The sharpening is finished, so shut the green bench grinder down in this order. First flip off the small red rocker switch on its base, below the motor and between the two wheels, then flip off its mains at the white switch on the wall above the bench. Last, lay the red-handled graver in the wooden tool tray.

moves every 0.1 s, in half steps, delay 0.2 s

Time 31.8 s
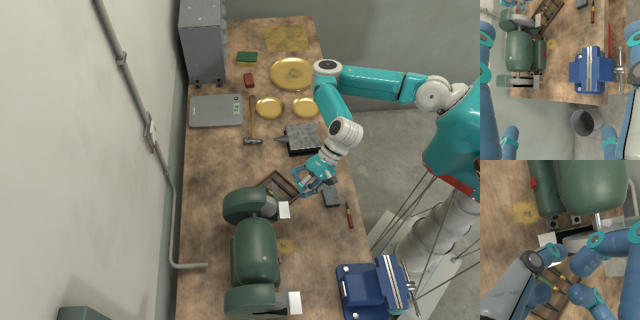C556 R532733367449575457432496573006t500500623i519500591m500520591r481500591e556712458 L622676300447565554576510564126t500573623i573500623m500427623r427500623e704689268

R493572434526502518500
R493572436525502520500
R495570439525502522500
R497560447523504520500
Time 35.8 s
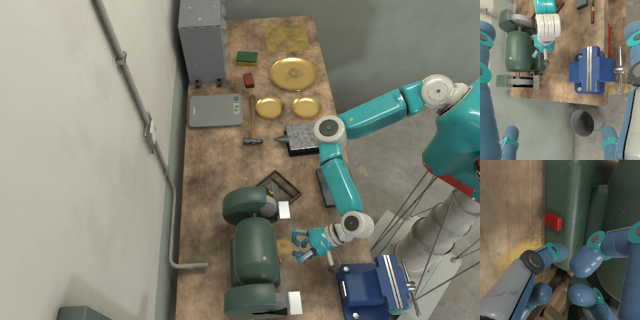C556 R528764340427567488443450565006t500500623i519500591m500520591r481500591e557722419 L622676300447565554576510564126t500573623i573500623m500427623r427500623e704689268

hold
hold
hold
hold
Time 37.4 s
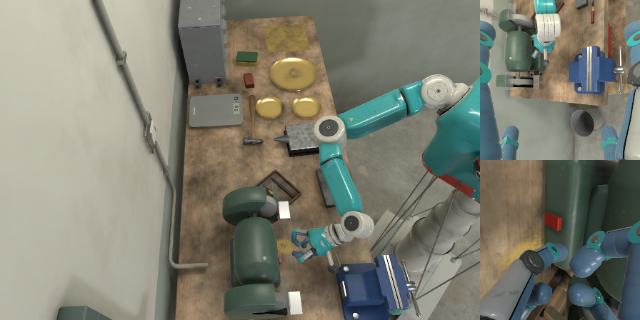C556 R528764340427567488443450565006t500500623i519500591m500520591r481500591e557722419 L622676300447565554576510564126t500573623i573500623m500427623r427500623e704689268

hold
hold
hold
hold
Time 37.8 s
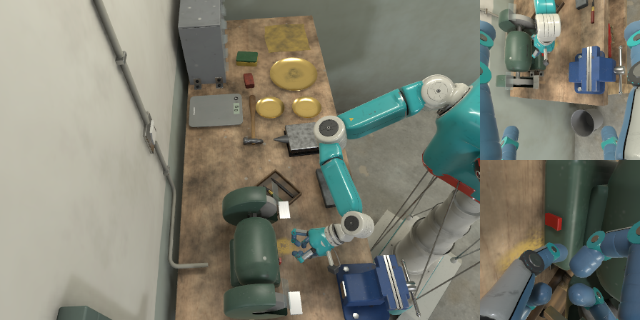C556 R528764340427567488443450565006t500500623i519500591m500520591r481500591e557722419 L622676300447565554576510564126t500573623i573500623m500427623r427500623e704689268

hold
hold
hold
hold
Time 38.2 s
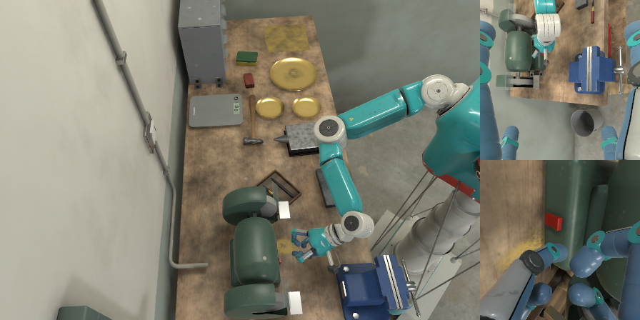C556 R528764340427567488443450565006t500500623i519500591m500520591r481500591e557722419 L622676300447565554576510564126t500573623i573500623m500427623r427500623e704689268

hold
hold
hold
hold
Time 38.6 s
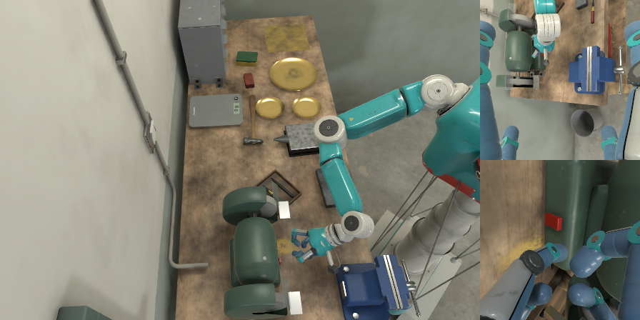C556 R528764340427567488443450565006t500500623i519500591m500520591r481500591e557722419 L622676300447565554576510564126t500573623i573500623m500427623r427500623e704689268

hold
hold
hold
hold
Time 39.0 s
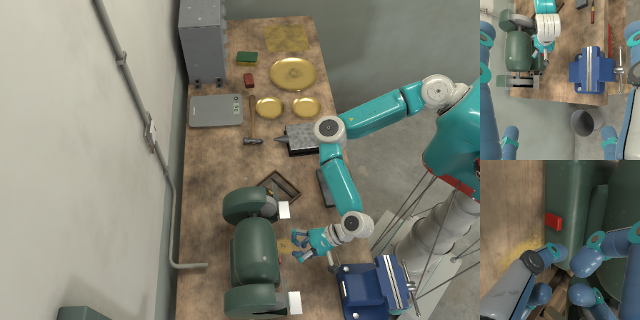C556 R528764340427567488443450565006t500500623i519500591m500520591r481500591e557722419 L622676300447565554576510564126t500573623i573500623m500427623r427500623e704689268

hold
hold
hold
hold
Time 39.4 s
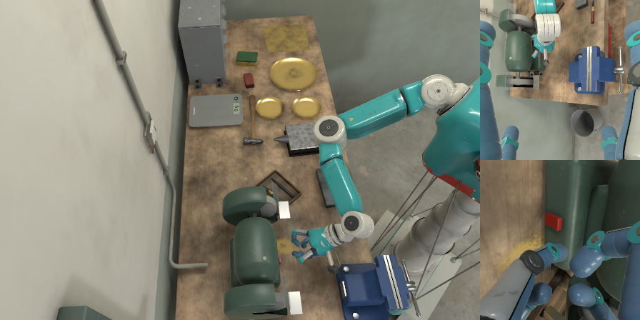C556 R528764340427567488443450565006t500500623i519500591m500520591r481500591e557722419 L622676300447565554576510564126t500573623i573500623m500427623r427500623e704689268

hold
hold
hold
hold
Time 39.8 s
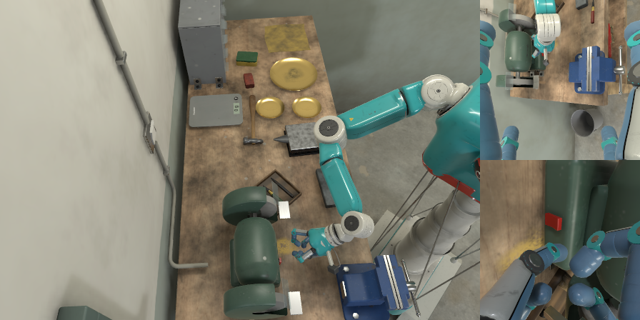C556 R528764340427567488443450565006t500500623i519500591m500520591r481500591e557722419 L622676300447565554576510564126t500573623i573500623m500427623r427500623e704689268

hold
hold
hold
hold
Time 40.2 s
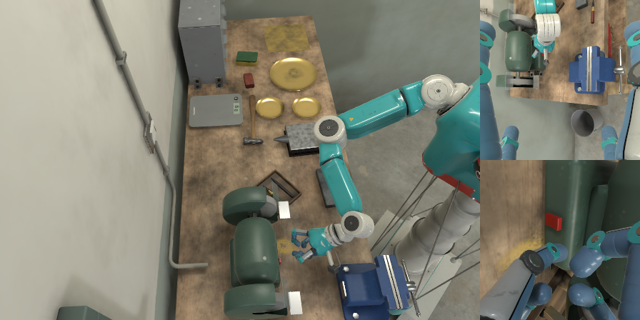C556 R528764340427567488443450565006t500500623i519500591m500520591r481500591e557722419 L622676300447565554576510564126t500573623i573500623m500427623r427500623e704689268

hold
hold
hold
R498504500
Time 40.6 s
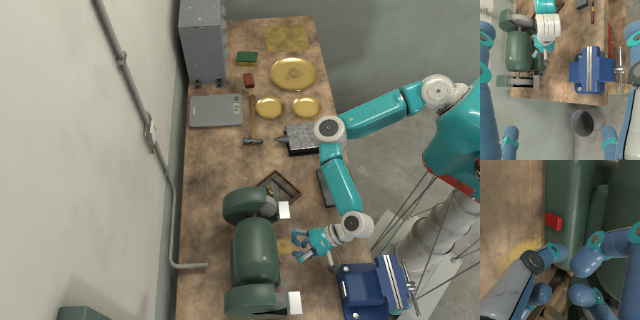C556 R528764340427567488443450565006t500500623i519500591m500520591r481500591e557722419 L622676300447565554576510564126t500573623i573500623m500427623r427500623e704689268

R494512499e499494496
R488524496e499492492
R482530495e501496490
R485534494e504500488
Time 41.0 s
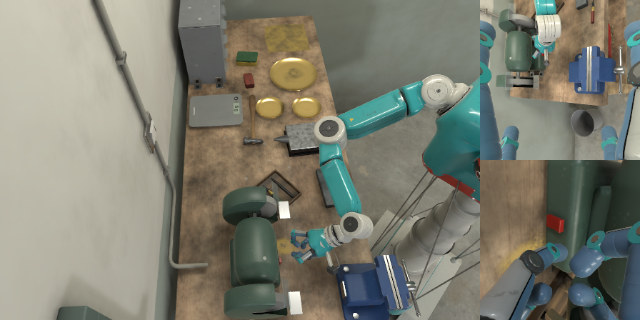C556 R527767340427567488443450565006t500500623i519500591m500520591r481500591e557722418 L622676300447565554576510564126t500573623i573500623m500427623r427500623e704689268

R482530495e502496488
R480516499e499492492
R478502501e500498500
R480496501
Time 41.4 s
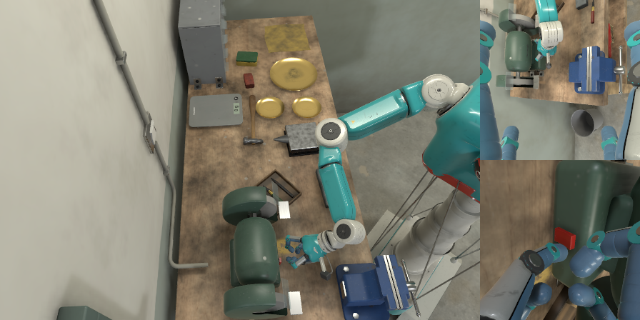C556 R523773338427567488443450565006t500500623i519500591m500520591r481500591e558721416 L622676300447565554576510564126t500573623i573500623m500427623r427500623e704689268

R484496500
hold
Rt500500501
hold
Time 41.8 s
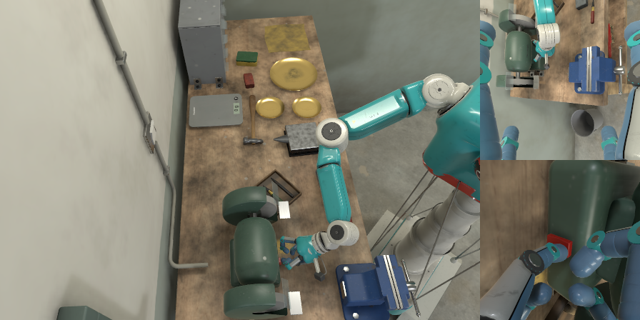C556 R520774338428568488442450564006t500500623i519500591m500520591r481500591e558721415 L623676300447565554576510564126t500573623i573500623m500427623r427500623e704689268

hold
hold
hold
hold
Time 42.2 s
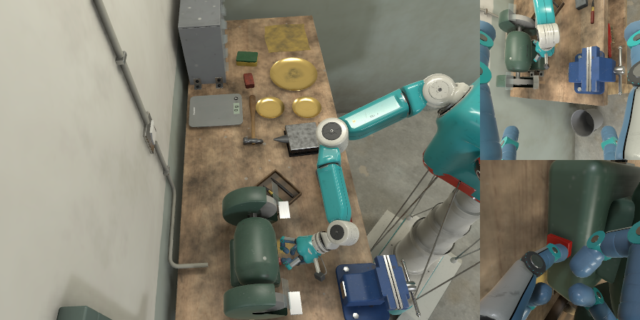C556 R520774338428568488442450564006t500500623i519500591m500520591r481500591e558721415 L623676300447565554576510564126t500573623i573500623m500427623r427500623e704689268

R498494502
R508490503
R518484503
R523474505
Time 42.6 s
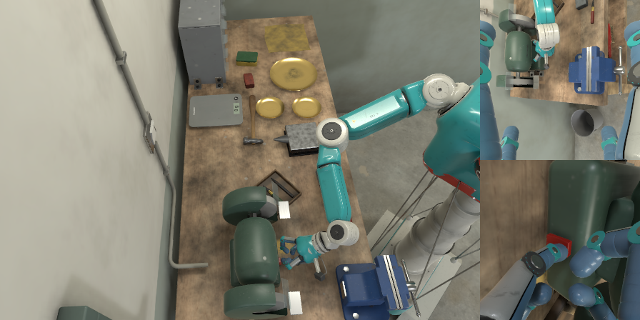C556 R520774338427568488442450564007t500500624i519500591m500520591r481500591e558721416 L622676300447565554576510564126t500573623i573500623m500427623r427500623e704689268

R519458507
R511442510
R502422512
R496404516500502502500
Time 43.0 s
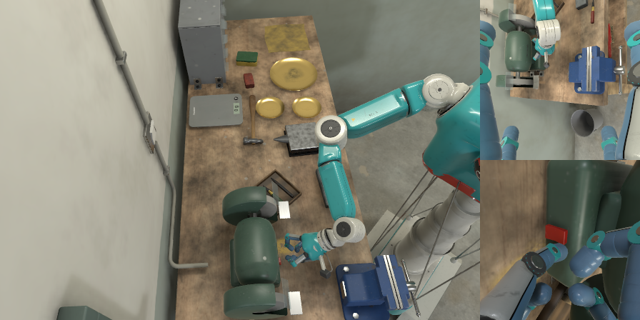C556 R524769339427567487443450565006t500500624i519500591m500520591r481500591e557719417 L622676300447565554576510564126t500573623i573500623m500427623r427500623e704689268

R489398519499502504500
R483396522499502506500
R475400523499504508500
R466402525499504510500
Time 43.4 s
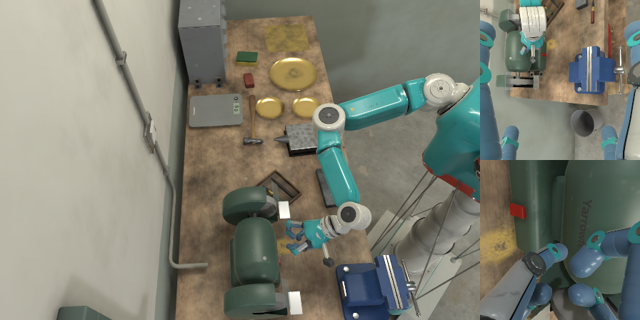C556 R522747343426566488444449565006t500500624i519500591m500520591r481500591e553706422 L622676300447565554576510564126t500573623i573500623m500427623r427500623e704689268

R459408531501504510500
R452412538501506510500
R449418545503506510500
R446424551503506510500
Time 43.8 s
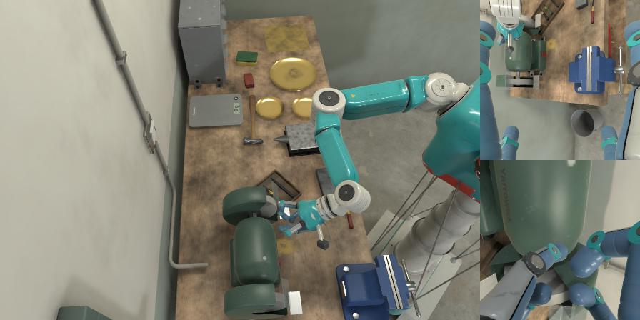C556 R515729348421561489449446567006t500500624i519500591m500520591r481500591e552698426 L622676300447565554576510564126t500573623i573500623m500427623r427500623e704689268

R441438558502506514500
R434448563499506518500
R430454565499506520500
R430456565499504520500
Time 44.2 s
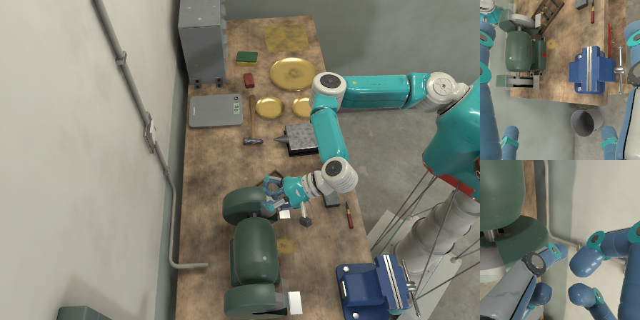C556 R503713358416554494457441568006t500500624i519500591m500520591r481500591e552691434 L622676300447565554576510564126t500573623i573500623m500427623r427500623e704689268

R432458567497504520500
R432458569497504522500
R433458571497502522500
R436458570497500520500
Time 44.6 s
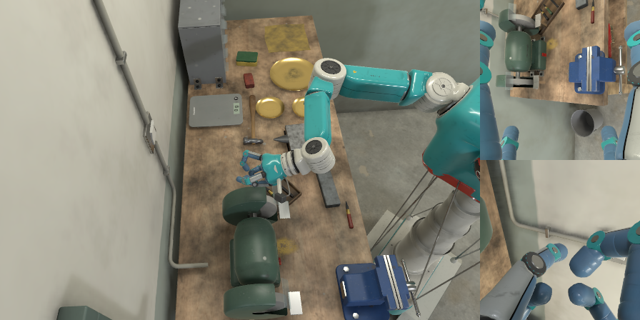C556 R485703374408539497470436571006t500500624i519500591m500520591r481500591e553687447 L622676300447565554576510564126t500573623i573500623m500427623r427500623e704689268

R436458570497500520500
R438458570495500521500
R446460565495500520500
R456468556497498518500
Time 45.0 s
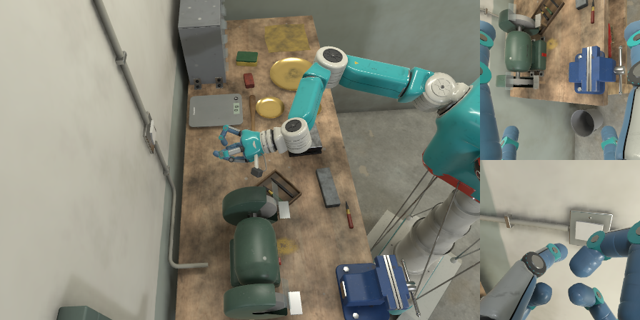C556 R471694389403524497481433572006t500500624i519500591m500520591r481500591e555686457 L622676300447565554576510564126t500573623i573500623m500427623r427500623e704689268

R470476540500498514500
R482484524499498508500
R492490511499500504500
hold
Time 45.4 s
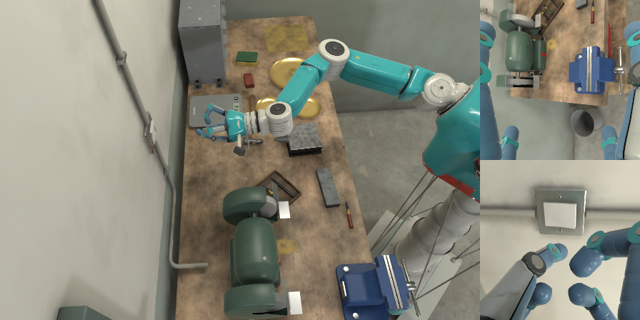C556 R462688399401514496488433573006t500500624i519500591m500520591r481500591e557685461 L622676300447565554576510564126t500573623i573500623m500427623r427500623e704689268

hold
hold
hold
hold
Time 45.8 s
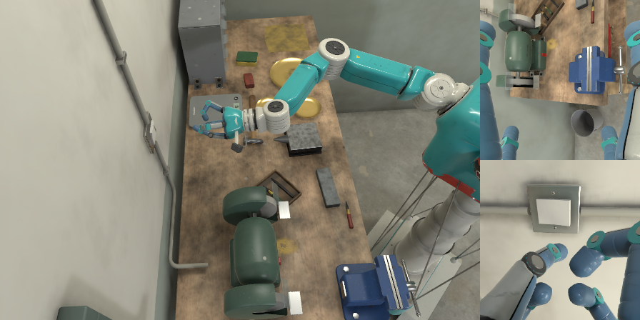C556 R461687400401512496489433573006t500500624i519500591m500520591r481500591e557685461 L622676300447565554576510564126t500573623i573500623m500427623r427500623e704689268

hold
hold
hold
hold
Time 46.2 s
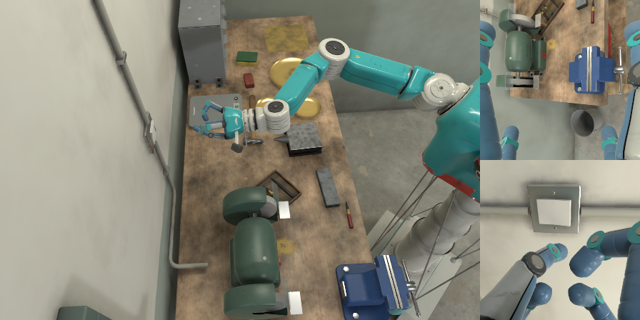C556 R461687400401512496489433573006t500500624i519500591m500520591r481500591e557685461 L622676300447565554576510564126t500573623i573500623m500427623r427500623e704689268

hold
hold
hold
hold
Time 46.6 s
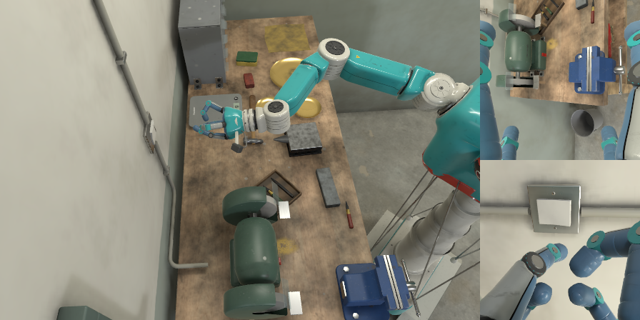C556 R461687400401512496489433573006t500500624i519500591m500520591r481500591e557685461 L622676300447565554576510564126t500573623i573500623m500427623r427500623e704689268

hold
hold
hold
hold
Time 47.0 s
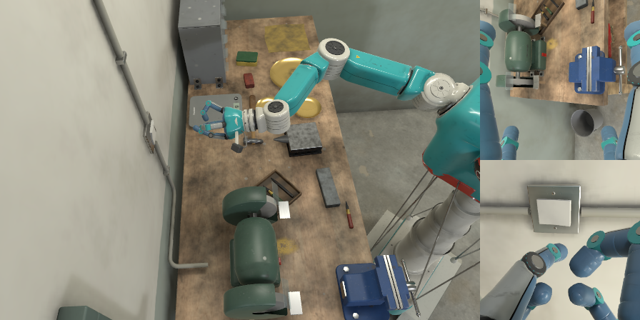C556 R461687400401512496489433573006t500500624i519500591m500520591r481500591e557685461 L622676300447565554576510564126t500573623i573500623m500427623r427500623e704689268

hold
hold
hold
hold
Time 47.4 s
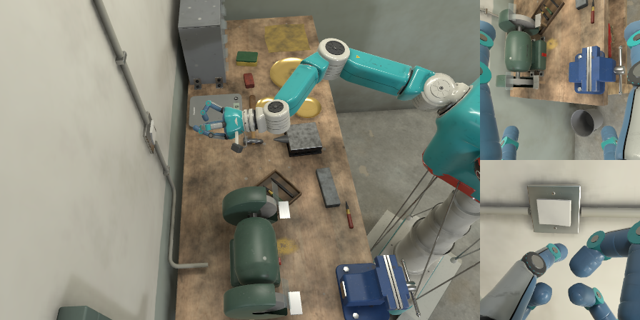C556 R461687400401512496489433573006t500500624i519500591m500520591r481500591e557685461 L622676300447565554576510564126t500573623i573500623m500427623r427500623e704689268

hold
hold
hold
hold
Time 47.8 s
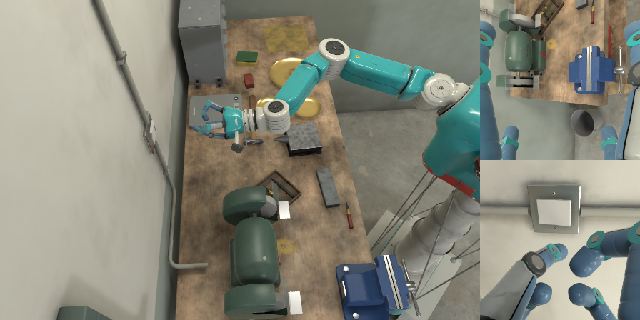C556 R461687400401512496489433573006t500500624i519500591m500520591r481500591e557685461 L622676300447565554576510564126t500573623i573500623m500427623r427500623e704689268

hold
hold
hold
hold
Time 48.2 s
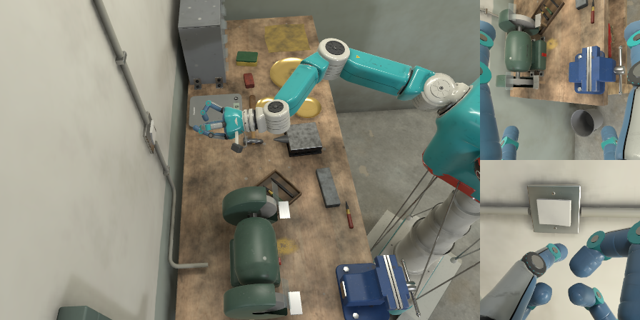C556 R461687400401512496489433573006t500500624i519500591m500520591r481500591e557685461 L622676300447565554576510564126t500573623i573500623m500427623r427500623e704689268

hold
hold
hold
hold
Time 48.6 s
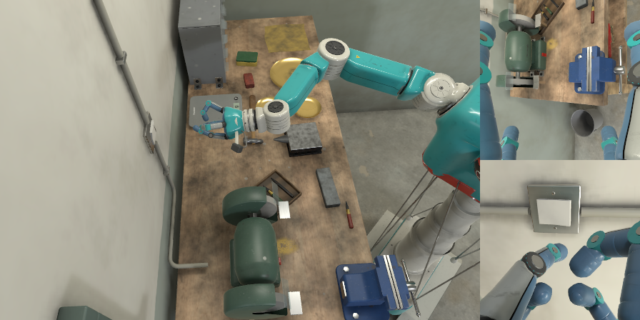C556 R461687400401512496489433573006t500500624i519500591m500520591r481500591e557685461 L622676300447565554576510564126t500573623i573500623m500427623r427500623e704689268

hold
hold
hold
hold
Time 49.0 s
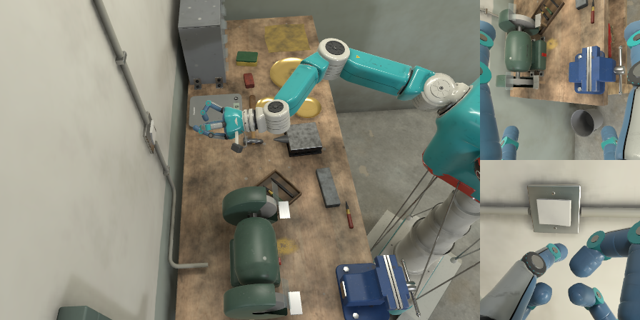C556 R461687400401512496489433573006t500500624i519500591m500520591r481500591e557685461 L622676300447565554576510564126t500573623i573500623m500427623r427500623e704689268

hold
hold
hold
hold
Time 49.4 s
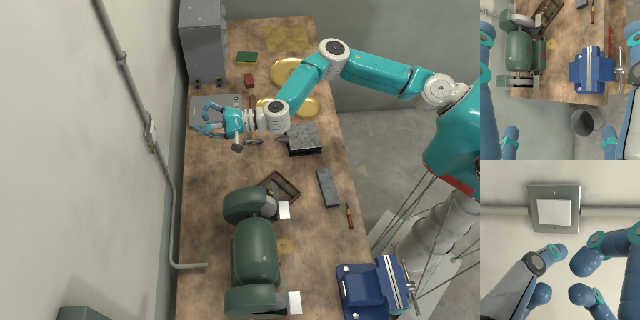C556 R461687400401512496489433573006t500500624i519500591m500520591r481500591e557685461 L622676300447565554576510564126t500573623i573500623m500427623r427500623e704689268

hold
R492498503
R479498503
R461500503
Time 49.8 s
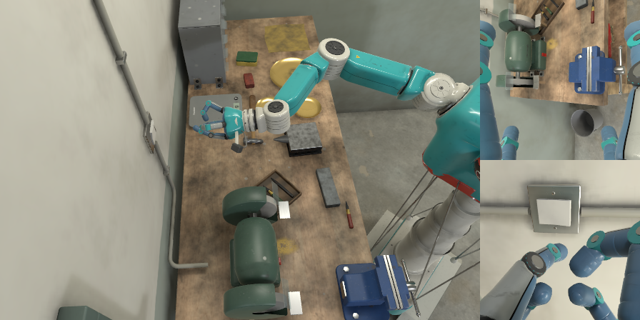C556 R461687400401512496489433573006t500500624i519500591m500520591r481500591e557685461 L622676300447565554576510564126t500573623i573500623m500427623r427500623e704689268

R443500504
R430502506
R424502505
R430500506
